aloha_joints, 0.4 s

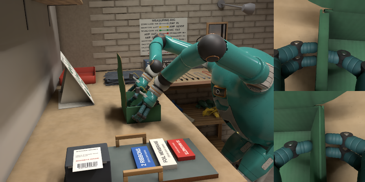R joints 136 65 -105 119 -124 63 6, 602 -118 34, 67 4 -74, 2 -100 -3, 16, tips 0 -19 130, 12 15 130, -12 15 129. L joints 145 58 -118 116 -120 57 13, 606 114 21, 65 1 -76, 1 -100 0, 4, tips 0 12 128, 12 -9 130, -12 -9 130. Torso joints 341. Base. Camera 749 1202 455, -14 -95 -27, -99 16 -3
[2.537, 1.012, -2.065, 2.022, -2.099, 0.999, 0.220, 0.03, 0.000, 0.012, 0.128, 0.012, -0.009, 0.130, -0.012, -0.009, 0.130, 2.372, 1.129, -1.830, 2.076, -2.160, 1.102, 0.111, 0.13, 0.000, -0.019, 0.130, 0.012, 0.015, 0.130, -0.012, 0.015, 0.129, 0.341, 0.000, 0.000, 0.000]

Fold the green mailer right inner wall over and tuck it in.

[2.526, 1.006, -2.070, 2.025, -2.119, 1.003, 0.239, 0.00, 0.000, 0.004, 0.123, 0.012, -0.002, 0.126, -0.012, -0.002, 0.126, 2.353, 1.121, -1.834, 2.071, -2.182, 1.102, 0.123, 0.00, 0.000, -0.008, 0.124, 0.012, 0.008, 0.126, -0.012, 0.009, 0.127, 0.340, 0.000, 0.000, 0.000]
